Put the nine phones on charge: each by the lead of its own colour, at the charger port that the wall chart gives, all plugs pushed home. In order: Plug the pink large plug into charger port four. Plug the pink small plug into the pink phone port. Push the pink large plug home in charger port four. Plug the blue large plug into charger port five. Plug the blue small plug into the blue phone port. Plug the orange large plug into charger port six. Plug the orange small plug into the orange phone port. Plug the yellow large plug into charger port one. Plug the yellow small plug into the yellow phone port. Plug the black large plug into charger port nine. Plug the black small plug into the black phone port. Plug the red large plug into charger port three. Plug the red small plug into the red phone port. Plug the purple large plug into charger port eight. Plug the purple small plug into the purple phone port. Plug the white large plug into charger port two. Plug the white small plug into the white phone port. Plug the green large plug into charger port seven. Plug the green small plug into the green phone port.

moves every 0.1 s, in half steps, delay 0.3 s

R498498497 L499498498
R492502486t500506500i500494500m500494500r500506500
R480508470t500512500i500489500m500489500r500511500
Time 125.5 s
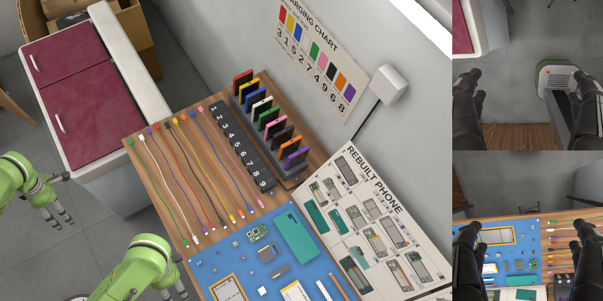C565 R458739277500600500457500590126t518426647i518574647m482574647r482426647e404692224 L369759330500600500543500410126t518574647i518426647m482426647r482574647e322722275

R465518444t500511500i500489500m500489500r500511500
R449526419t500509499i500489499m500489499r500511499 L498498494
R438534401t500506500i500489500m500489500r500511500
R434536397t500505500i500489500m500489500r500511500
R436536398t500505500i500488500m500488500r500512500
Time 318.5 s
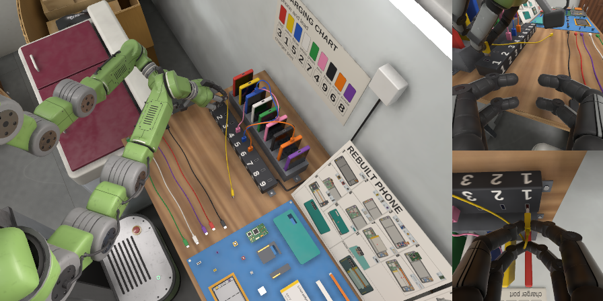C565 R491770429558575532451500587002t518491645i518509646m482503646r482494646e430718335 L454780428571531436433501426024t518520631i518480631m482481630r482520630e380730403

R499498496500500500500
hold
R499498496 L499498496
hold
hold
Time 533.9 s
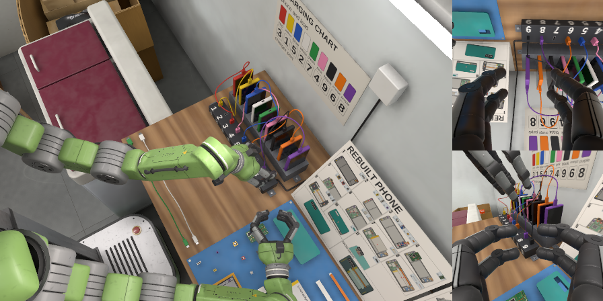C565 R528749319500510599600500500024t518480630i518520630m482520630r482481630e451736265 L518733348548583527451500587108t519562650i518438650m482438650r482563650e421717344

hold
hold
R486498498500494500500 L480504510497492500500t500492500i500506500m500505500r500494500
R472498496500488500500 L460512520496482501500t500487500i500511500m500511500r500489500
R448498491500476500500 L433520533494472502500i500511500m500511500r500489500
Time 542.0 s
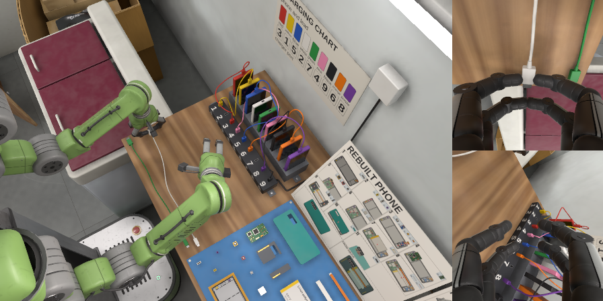C565 R482748367498565576512424564031t518474647i518522647m482522647r482479647e426743282 L430782406496600507413500451012t518514630i518486630m482494630r482506630e369735362

R471500532494494452500t500507499i500495498m500495498r500504498 L607474499461500475500t500494497i500509495m500508495r500492495
R474502535495494454500t500502501i500506501m500505501r500494501 L597474492460500473500t500493497i500510495m500509495r500491495
R479506536495494461500m500504501 L581474481458500474500t500493496i500511494m500510494r500490494
R484508535496496468500 L568474471457498473500
R490510527498496477500i500502501 L551478469461498475500
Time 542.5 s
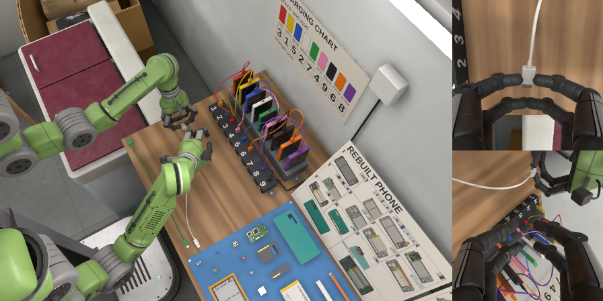C565 R475749377524564573474432569018t518481646i518515645m482515645r482485645e417747281 L460776405515595471413499451011t518513630i518486630m482494630r482506630e389726377

R498514517498498487500 L534484475470500480500
R500512507 L518488484480500487500
R501504502502500499500 Lt500495497i500510495m500508495r500492495
L500498497t500497498i500506497m500505497r500495497
Lt500498499i500505498m500504498r500496498
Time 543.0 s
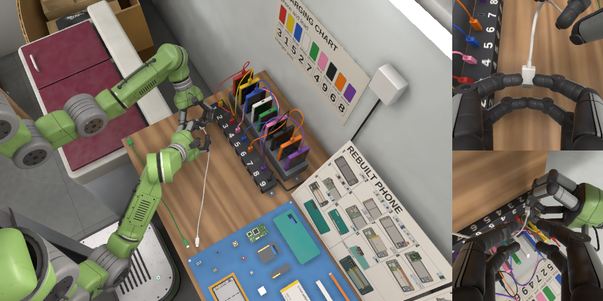C565 R474752384533561572461440570024t518480647i518520647m482520647r482480646e415749281 L473770398530578445413499451011t518513630i518486630m482494630r482506630e394723384

hold
Lt500497499
hold
R501500494 L499500496
hold
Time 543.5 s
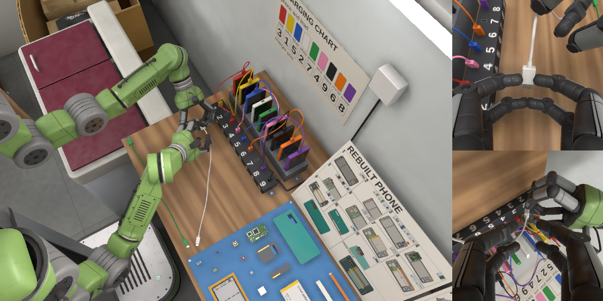C565 R474752384533561572461439569024t518480647i518520647m482520647r482480646e415749281 L473770398531577444413500451012t518514630i518486630m482494630r482506630e394724384

hold
hold
R502510506506502498500
R505522514512504499500
R508530521512506499500
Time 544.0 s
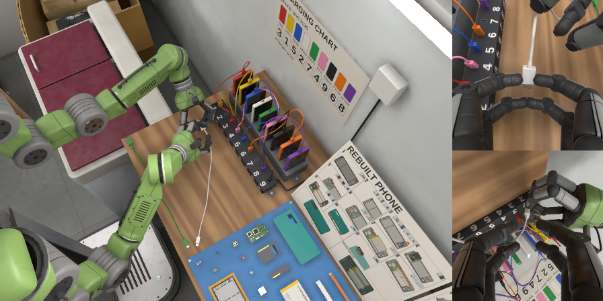C565 R475752383533560572461439569024t518480647i518520647m482520647r482480646e415749281 L473770398531577444413500451012t518514630i518486630m482494630r482506630e394724384

R510530527509504498500
R512524529r500501500
R511518524503500500500
R508512517
R504508512
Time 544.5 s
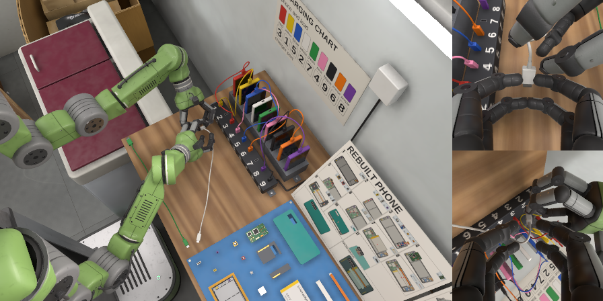C565 R478759390536555575462435566024t518480647i518520647m482520647r482480646e415751281 L473770398531577444413500451012t518514630i518486630m482494630r482506630e394724384

R501504504
hold
Rr500500501
hold
hold
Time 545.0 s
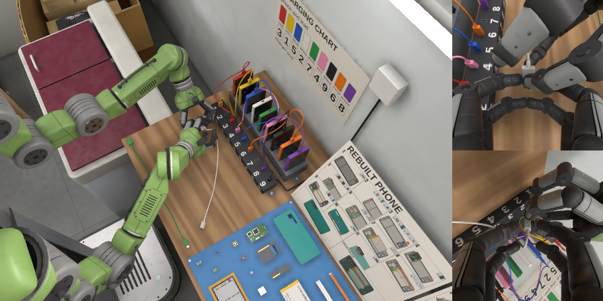C565 R479761393536555576462434565024t518480647i518520647m482520647r482480646e416751283 L473770398531577444413500451012t518514631i518486630m482494630r482506630e394724384

hold
hold
hold
hold
Rr500501499
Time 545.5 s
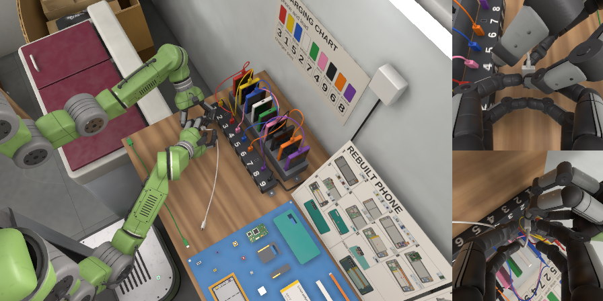C565 R479761393536555576462434565024t518480647i518520647m482520647r482480647e416751283 L473770398531577444413500451012t518514631i518486630m482494630r482506630e394724384

hold
hold
hold
Rr500499500
hold
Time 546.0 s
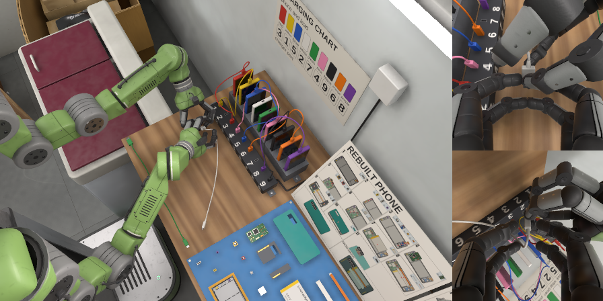C565 R479761393536555576462434565024t518480647i518520647m482520647r482481646e416751283 L473770398531577444413500451012t518514631i518486630m482494630r482506630e394724384

hold
hold
hold
hold
hold
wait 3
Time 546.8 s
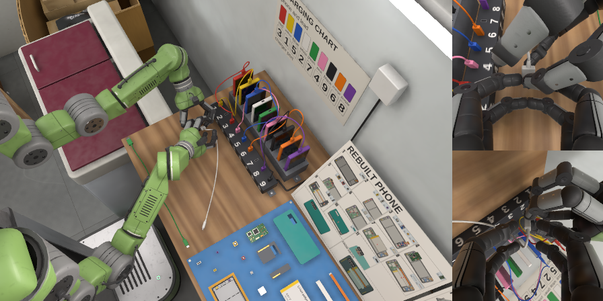C565 R479761393536555576462434565024t518480647i518520647m482520647r482480646e416751283 L473770398531577444413500451012t518514631i518486630m482494630r482506630e394724384

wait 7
Rr500501501
hold
hold
hold
hold
Rr500500499
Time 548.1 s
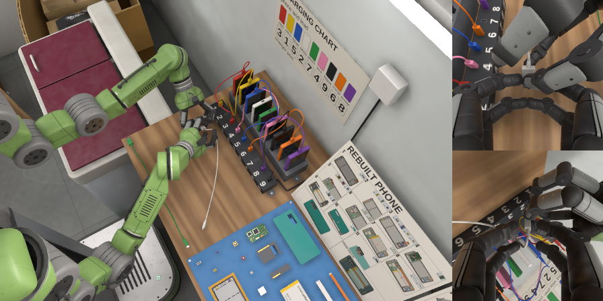C565 R479761393536555576462434565024t518480647i518520647m482520647r482480647e416751283 L473770398531577444413500451012t518514631i518486630m482494630r482506630e394724384

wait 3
Rt500502500i500498500m500499500r500501500
Rt500505500i500494500m500495500r500505500 Lt500496498
Rt500505500
Rt500505500i500494500m500495500r500505500
Rt500505500i500494500m500495500r500505500
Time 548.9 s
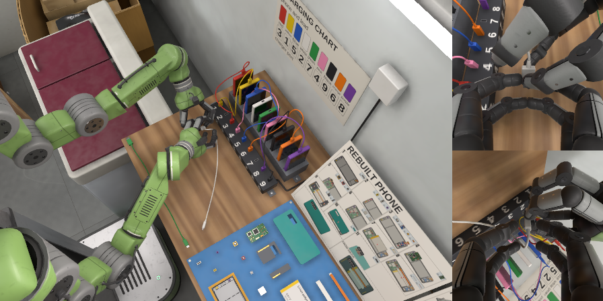C565 R479761393536555576462434565022t518481647i518519647m482519647r482481646e416751283 L473770398531577444413500451012t518514631i518486630m482494630r482506630e394724384

Rt500505500i500494500m500495500r500505500
Rt500505500i500497500m500495500r500505500
Rt500505500i500500499m500495500r500506500
Rt500500499m500495500r500506500
Rm500495500r500506499
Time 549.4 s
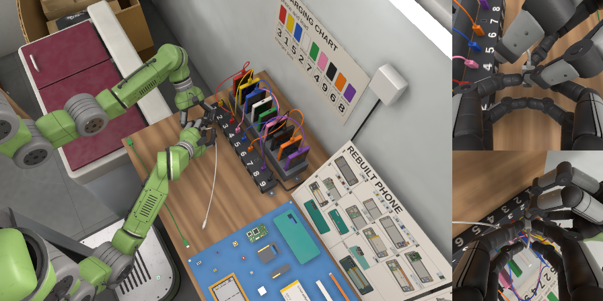C565 R479761393536555576462434565007t518489647i518512648m482512647r482487647e416751283 L473770398531577444413500451012t518514631i518486630m482494630r482506630e394724384

Rm500495500r500507499
Rm500494500r500507499
Rm500493499r500508499
Rt500501500i500496499m500494498r500507497
Rt500514494i500479490m500477487r500525486
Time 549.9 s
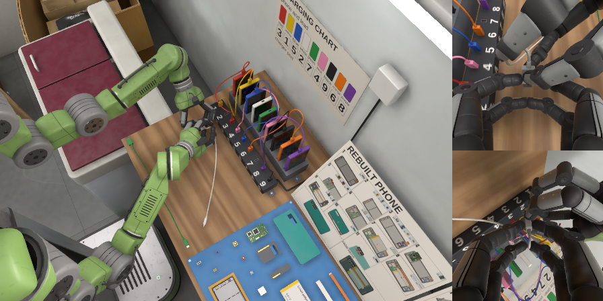C565 R479761393536555576462434565008t518489646i518513647m482507648r482491648e416751283 L473770398531577444413500451012t518514631i518486630m482494630r482506630e394724384

Rt500525486i500464478m500462473r500539472
Rt500530481i500458470m500456464r500545464
Rm500459466
Rm500460467r500542466
hold
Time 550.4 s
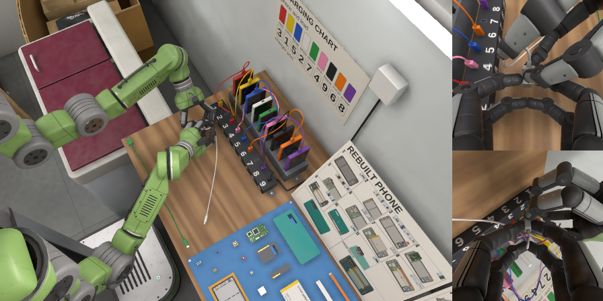C565 R479761393536555576462434565003t518492646i518510646m482503646r482495647e416751283 L473770398531577444413500451012t518514631i518486630m482494630r482506630e394724384

hold
hold
hold
hold
hold
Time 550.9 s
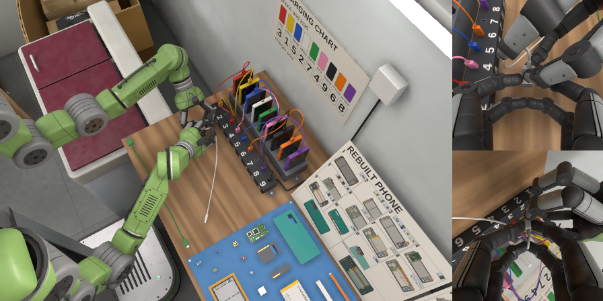C565 R479761393536555576462434565002t518492645i518510646m482503646r482494647e416751283 L473770398531577444413500451012t518514631i518486630m482494630r482506630e394724384

hold
hold
hold
Lt500496497i500504499
hold
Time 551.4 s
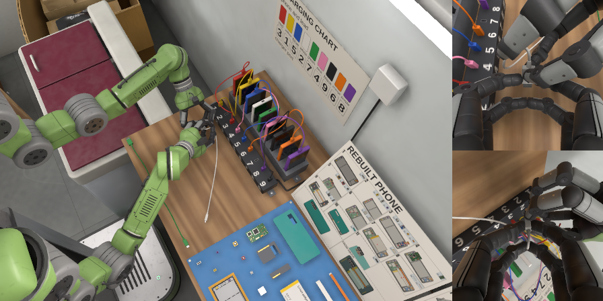C565 R479761393536555576462434565002t518492645i518510646m482503646r482494647e416751283 L473770398531577444413500451012t518514631i518486630m482494630r482506630e394724384

hold
hold
hold
hold
hold
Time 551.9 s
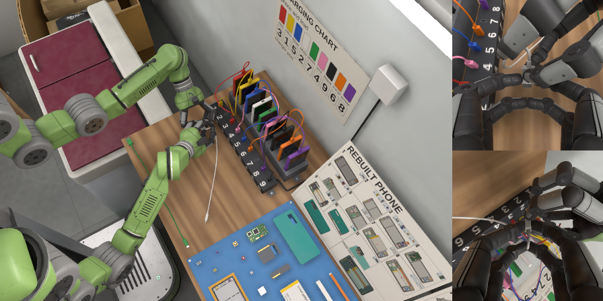C565 R479761393536555576462434565002t518492645i518510646m482503646r482494647e416751283 L473770398531577444413500451012t518514630i518486631m482494630r482506630e394724384

Lt500498499i500503499m500503499r500497499
Lt500499500i500501500m500501500r500499500
Lt500501500i500499500m500499500r500501500
Lt500501500i500498500m500499500r500501500
R499498498 Lt500502499i500498500m500498499r500502499
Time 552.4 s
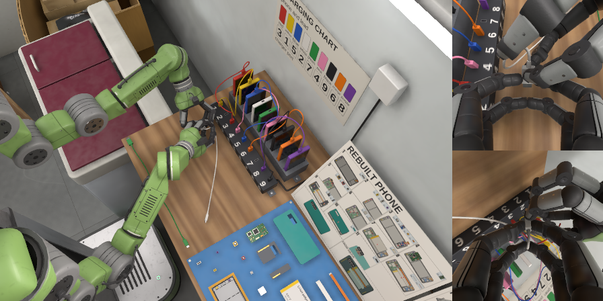C565 R479761393536555576462434565002t518492645i518510646m482503646r482494647e416751283 L473770398531577444413500451012t518514630i518486631m482494630r482506630e394724384

Lt500503499i500497500m500497499r500503499
Lt500507500i500493500m500490500r500510500
Lt500505501i500495500m500489501r500511501
Lt500502501i500498500
Lt500499500m500495500
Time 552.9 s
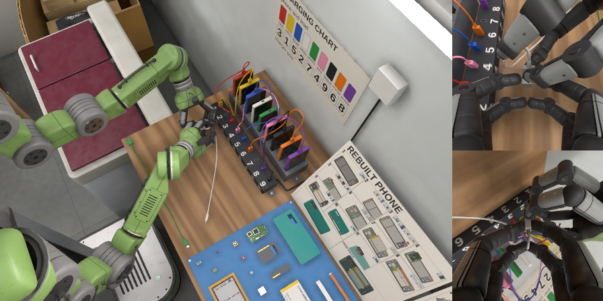C565 R479761393536555576462434565002t518492645i518510646m482504646r482494647e416751283 L473770398531577444413500451021t518519630i518482631m482490630r482510630e394724384

Lr500502500
Lm500499500
hold
hold
hold
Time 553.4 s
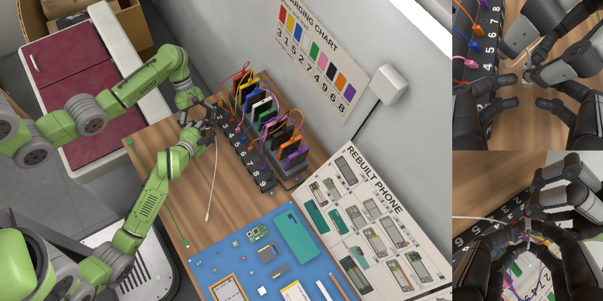C565 R479761393536555576462434565002t518492645i518510646m482503646r482494647e416751283 L473770398531577444413500451024t518520630i518480631m482480630r482519631e394724384

hold
L494494502
L482480513
L467464530
L447444550
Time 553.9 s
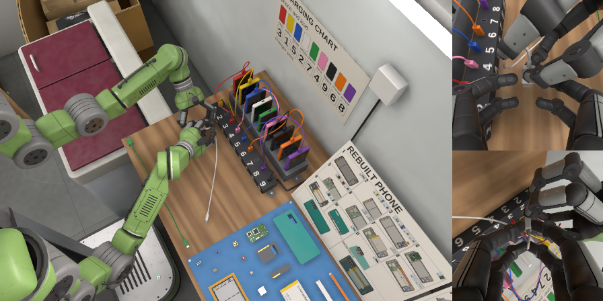C565 R479761393536555576462434565002t518492645i518510646m482503646r482494647e416751283 L473770398531577444413500451024t518520630i518480631m482480631r482519631e394724384

R498500501499500498500 L434432562499500498500
R502502509492500496500 L435444564494498495500
R507504520484500492500 L448470554490494493500
R513506533472500486500 L473504533484492489500
R515510544464500482500 L490528517482490489500
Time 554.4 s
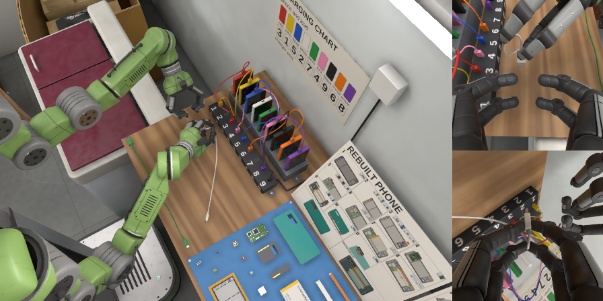C565 R479761393536555575462435566002t518492645i518510646m482503646r482494647e417751285 L462758410533576444413501450024t518520630i518480631m482480631r482519631e388716389

R517510550460500480500 L498538511480488487500
R517510550457500480500 L499538508481488484500
R517510550457500480500 L498542507481488484500
R518510547460500480500 L499542506481488484500
R521510544465500484500 L499542506482488483500
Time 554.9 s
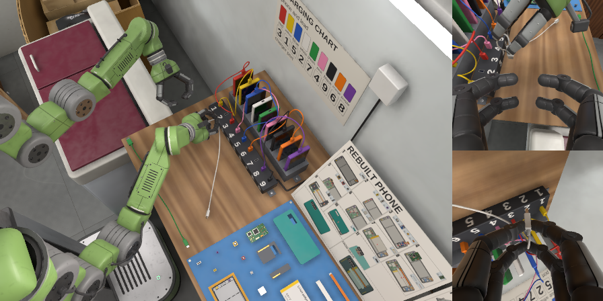C565 R484765405547570554453468582002t518492645i518510646m482503646r482494647e423743304 L457763418547561436419502442024t518520630i518480631m482480631r482519631e384720393

R529510541472500486500 L499542506484486485500
R537512535484500492500 L501542504482486486500
R539512525493500498500 L501538504482488486500
R532508516 L500532503486490488500
R522504509 L498526501490492490500
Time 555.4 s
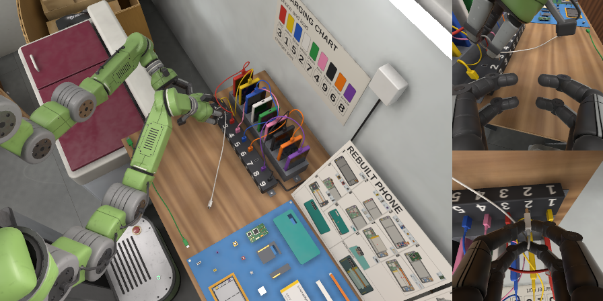C565 R491769417557576532451499587002t518492645i518510646m482503646r482494647e428730325 L457774420562541433426501432024t518520630i518480631m482480631r482519631e382727397

R511506502 L499520498491494492500
R503506498502500499500 L499514498492494493500
L499506498
R498500497
hold
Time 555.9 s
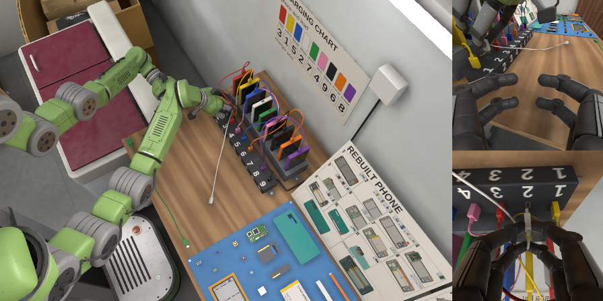C565 R497771420557576532451500587002t518492645i518510646m482503646r482494647e431726328 L458780421569528433431500428024t518520630i518480631m482480631r482519631e382731400

hold
L499498498
hold
hold
R499496496
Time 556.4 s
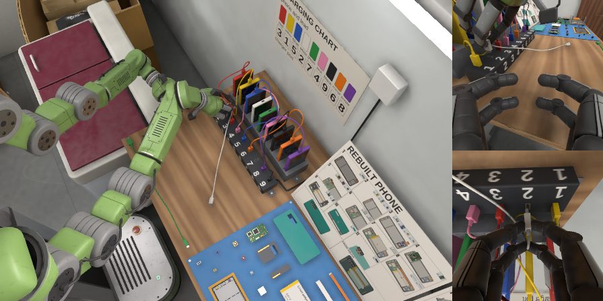C565 R497771420557576532451500587002t518492645i518510646m482503646r482494647e431726328 L458781421570527434432500427024t518520630i518480631m482480631r482519631e382731400

hold
hold
hold
hold
hold
